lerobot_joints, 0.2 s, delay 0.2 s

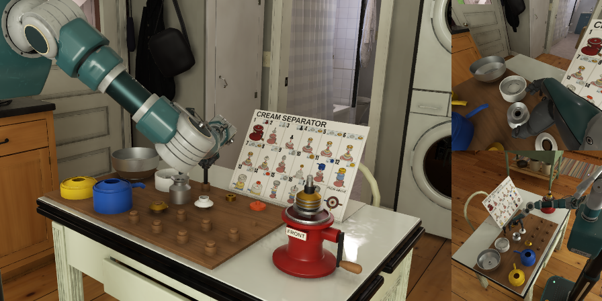R joints 25 44 -39 86 87 -46 0, 534 -121 898, -21 58 -79, 94 33 -1, 86, tips 15 -4 124, 23 97 125, 6 97 125, -10 40 66, -21 39 60. Torso joints 815. Camera -517 -962 1329, 80 53 -27, 56 -83 2
{"j1.pos": 25.2, "j2.pos": 43.8, "j3.pos": -38.7, "j4.pos": 86.1, "j5.pos": 86.9, "j6.pos": -45.8, "j7.pos": 0.4, "grip.pos": 90, "thumb_x.pos": 15.2, "thumb_y.pos": -4.1, "thumb_z.pos": 124.5, "index_x.pos": 23.5, "index_y.pos": 97.1, "index_z.pos": 125.2, "middle_x.pos": 6.1, "middle_y.pos": 97.3, "middle_z.pos": 125.0, "ring_x.pos": -10.1, "ring_y.pos": 40.2, "ring_z.pos": 66.3, "little_x.pos": -21.2, "little_y.pos": 39.5, "little_z.pos": 59.6, "t1.pos": 814.7}

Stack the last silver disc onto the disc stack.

{"j1.pos": 23.2, "j2.pos": 37.7, "j3.pos": -30.5, "j4.pos": 70.7, "j5.pos": 108.6, "j6.pos": -55.3, "j7.pos": -17.4, "grip.pos": 90, "thumb_x.pos": 15.2, "thumb_y.pos": -4.0, "thumb_z.pos": 124.5, "index_x.pos": 23.5, "index_y.pos": 97.2, "index_z.pos": 125.2, "middle_x.pos": 6.0, "middle_y.pos": 97.5, "middle_z.pos": 125.0, "ring_x.pos": -10.1, "ring_y.pos": 40.2, "ring_z.pos": 66.3, "little_x.pos": -21.6, "little_y.pos": 39.5, "little_z.pos": 58.9, "t1.pos": 814.7}
